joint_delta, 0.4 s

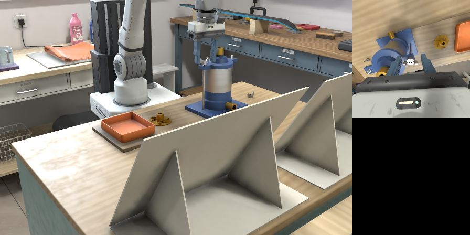R joints -7 10 92 0 78 10, 532 56 211, -1 0 -100, -6 -100 0, 49. Torso joints 398. Camera 1540 -668 532, -79 48 -39, 52 85 0

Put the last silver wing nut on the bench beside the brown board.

R493484519502497507500
